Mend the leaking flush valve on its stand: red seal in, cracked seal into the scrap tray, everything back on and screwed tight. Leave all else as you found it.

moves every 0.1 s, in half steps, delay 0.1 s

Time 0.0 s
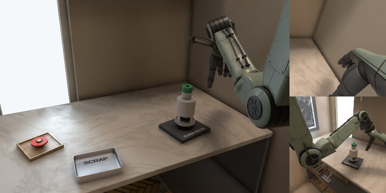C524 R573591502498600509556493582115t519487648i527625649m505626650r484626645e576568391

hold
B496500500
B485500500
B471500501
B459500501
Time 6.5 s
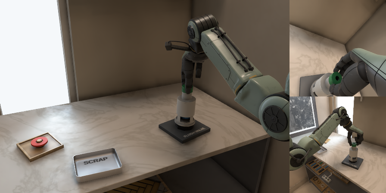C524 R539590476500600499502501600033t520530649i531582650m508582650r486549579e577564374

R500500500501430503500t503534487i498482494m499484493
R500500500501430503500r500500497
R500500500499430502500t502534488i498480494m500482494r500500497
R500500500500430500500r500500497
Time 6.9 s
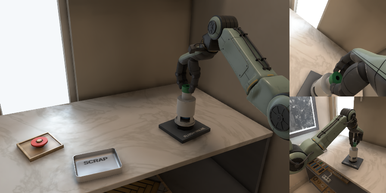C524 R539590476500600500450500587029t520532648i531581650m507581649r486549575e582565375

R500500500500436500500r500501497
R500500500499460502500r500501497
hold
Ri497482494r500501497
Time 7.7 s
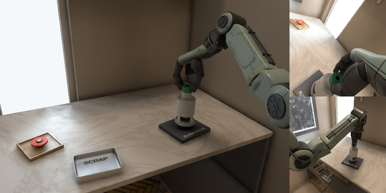C524 R539590476499600500422500562030t519531648i531580650m508580650r486551569e583563382

Ri500501500m500501500
R501500498500502500500
Rt501500500i499501500m500501499
Rt501498500i500503500m500502500
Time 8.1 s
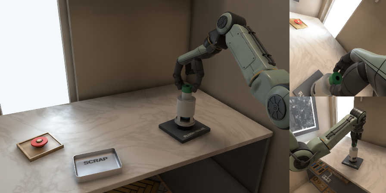C524 R539590476499600500423499564034t519529648i532582650m508583650r486550570e583563382

Rt501493500i500507500m500506500r500500503
R500500500502504501500t500491500i500510500m500511500r500499506
R502506496510522507500t500490500i499510500m500512500r500499506
R503510488520540513500t500492500i499508500r500499505
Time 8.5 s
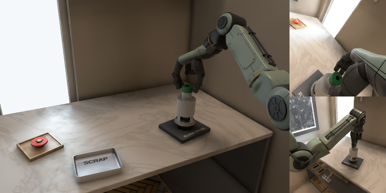C524 R539590476498600502426498567050t520522648i531591650m508591650r486549575e583563381

R505512485528548517500r500500503
R505512485529550517500i500502500r500500502
R504512486526546516500
R500512489525542513500r500500501
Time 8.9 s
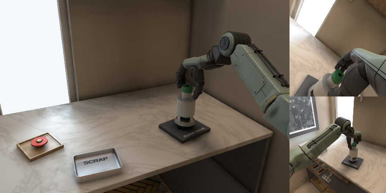C524 R540592474490597522456476586062t520516648i531597650m508597650r486548579e587568361

R488508484519530511500
R469502471
R467498461
R477500453m501496499
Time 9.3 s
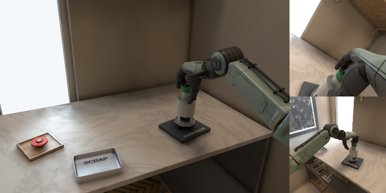C524 R536593470489593534473464589065t520515648i531597650m508602651r486548580e590569349

R499500449500500500500m501492498
R524500451m500490498
R545500468m498490498
R557500490500502500500m497494499
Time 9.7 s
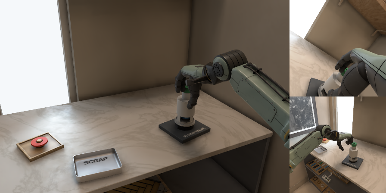C524 R536593459489593534472464589062t520515648i531597650m511597649r486548580e594569341

R560502512
R555504524m498501501
R539500535m500503501
R523500547m501504501
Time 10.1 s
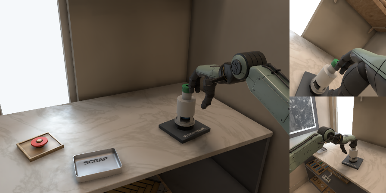C524 R549593462489593534473464589058t520515648i531593650m507593649r486548580e594569336

R499502552i500507500
R474502550i501510500
R453500532i502511500
R442498507i503508500
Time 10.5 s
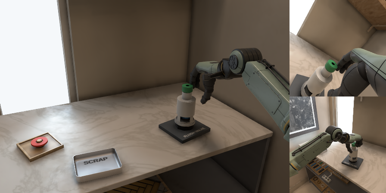C524 R548593472489593534474464590062t520515648i529597650m508596650r486548580e591569345

R441498485i503503500
R449498477i502500500
R461498469i500497500
R476498456i499496500m500494499
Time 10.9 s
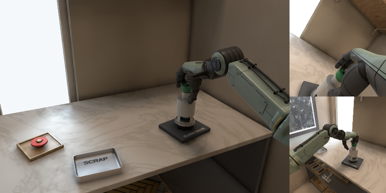C524 R536593470490593534474464590068t520515648i532601650m508603651r486548580e590569348

R497498448i499496500m500491499
R523498449m499489498
R545500468m498488498
R557500490
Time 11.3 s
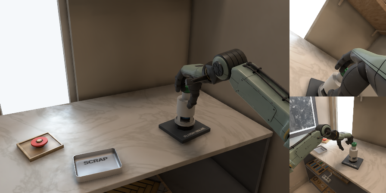C524 R536592459489593534472464589062t520515648i531597650m510596649r486548580e594569341

R560502512m498499500
R555504524m499503501
R539500535m500504501
R523500547m500504501
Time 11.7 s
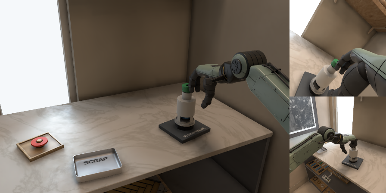C524 R549592462489593534473464589059t520515648i531593649m508593649r486548580e594569337

R499500552i500507501
R473502547i501510501
R452502529i502510501
R442500507i503507500
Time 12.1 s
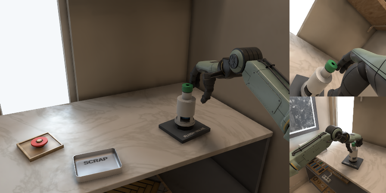C524 R548593472489593534474464590062t520516648i529598650m508596650r486548580e591569345

R440498487
R449498477i501499500
R461498469i500496500
R474498455i499496500m501493499
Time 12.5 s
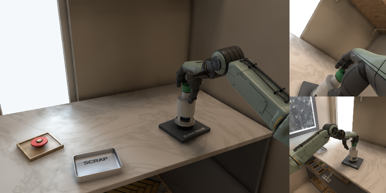C524 R536592470490593534474464590068t520515648i532601650m507603651r486548580e590569348

R497498448m501491498
R523498449m500488498
R545498468i500499500m498488498
R557500490
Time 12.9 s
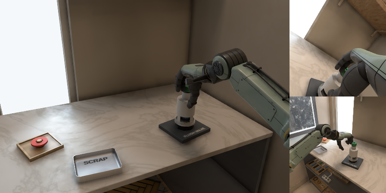C524 R537592459489593534472464589062t520515648i531597650m510596649r486548580e594569341

R559502511
R555502524m499502500
R539500535m499503501
R523498547m500504501
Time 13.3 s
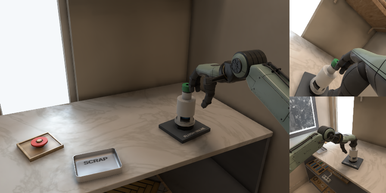C524 R549592462489593534473464589058t520515648i531593650m508592649r486548580e594569337

R499500552i500507500m500504501
R473502547i501510500
R452502529i502510500
R443500505i503507500
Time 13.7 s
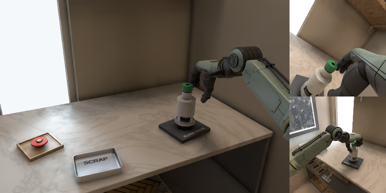C524 R548592472489593534474464590062t520516648i529597650m508596650r486548580e591569345

R451494496492510499500
R476490505480530500500i501499501
R493486515473546501500i500497501
R496486518470550500500i499496500
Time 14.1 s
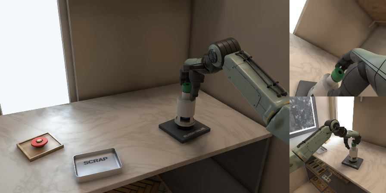C524 R540591472494596526488473596065t520515648i532601650m508597650r486548580e588569353

R493486516468552499500i499496500
R493486516466552498500
R496486514472542499500i500499500
R499490508485520500500
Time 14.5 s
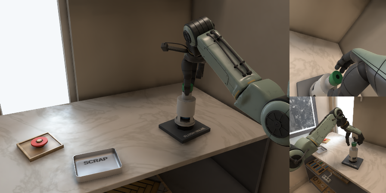C524 R539588475499600504526496596062t520515648i531597650m508597650r486548580e577565371

hold
hold
R499500497
hold
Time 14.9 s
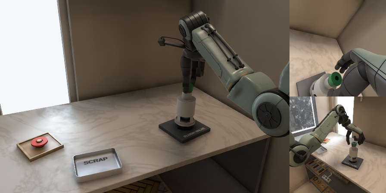C524 R539588475499600500531501595062t520515648i531597650m508597650r486548580e574563377

hold
R500502500
R500502500
hold
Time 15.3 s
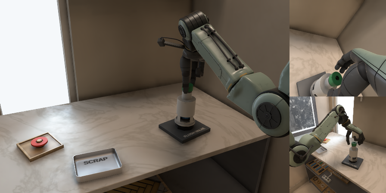C524 R539588475500600499531501595062t520515648i531597650m508597650r486548580e574563376

hold
R499500502500498500500t500501500i500499500m500499500
R501500503503494499500t500505500i500495500m500495500
Rt500508500i500492500m500492500
R501498498500498500500t500510500i500490500m500490500
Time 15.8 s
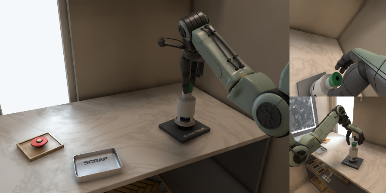C524 R539588476500600500529500596059t520517648i531595650m508595650r486548580e574563376

Rt500511500i500489500m500489500
R500500500500496500500t500510500i500489500m500489500
R500500500500470500500t500509500i500494500m500495500
R500500500500444500500t500498500i500498500m500499500
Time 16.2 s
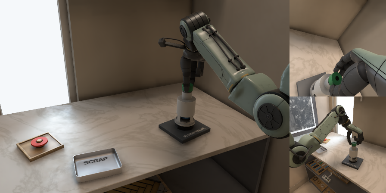C524 R539588476500600500527500596035t520528649i531582650m508582650r486548580e574564376

R500500500499432502500t501511497i499493498m500494497r500500499
R500498500499430502500t502525493i498486496m500487495r500500496
R500498500500430500500t504535488i497481494m500483493
R501498498500432500500r500500496
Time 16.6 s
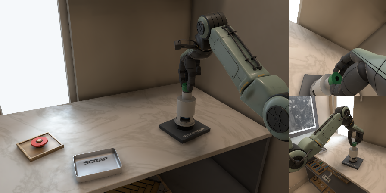C524 R539588476500600500479500598032t520530648i531581650m508580649r486548578e580565374

R501498498499432502500t504535488i498480494m499483494r500500497
R500498500499430502500m499482493r500500497
R500498500499436502500r500501497
R500498500499464502500
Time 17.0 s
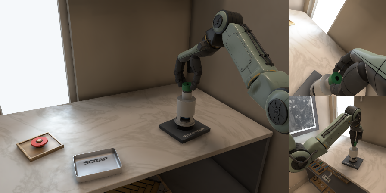C524 R539587476501600500432500574030t520531648i532580650m508580649r486549573e582563380

R500498500r500501497
hold
Rm499484494r500501497
R500494500
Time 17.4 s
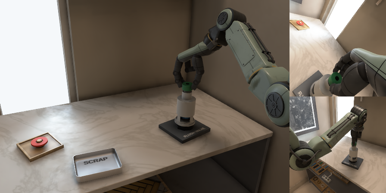C524 R539587476500600500421500562030t520530648i532580650m508579649r486550570e583562383

R498474499
R490458502t503534488r500501499
R469468510
R451490517
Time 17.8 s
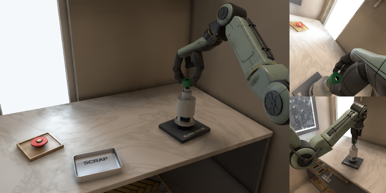C524 R538582476500600500422500562030t520531648i532579650m507579650r486551568e582561385

R439516519500502500500
R438532521500510500500
R447544516500526500500
R454554515502540501500t502533489i496482494
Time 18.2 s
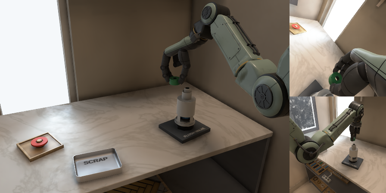C524 R526584480500600499424501565029t520531648i532579650m507579650r486551567e577559389

R454568515504546502500
R450580515502548501500
R447586516503548499500
R448582518504548500500
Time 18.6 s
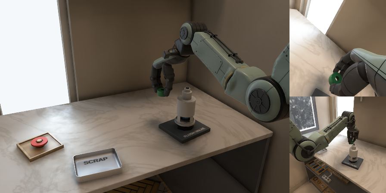C524 R515599483500600499449501586030t520531648i531580650m507579649r486551567e572560385

R454574515504546500500t502532489m501485494
R462566512504540502500
R473558507502528501500
R482554505502516501500t502533488
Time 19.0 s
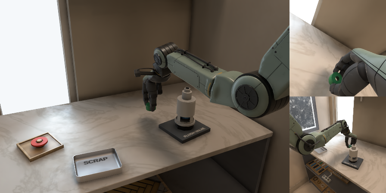C524 R505615487500600499480501598030t520531648i531580650m507579649r486551567e564557387

R489558504
R493558501
R498546499
R500528500
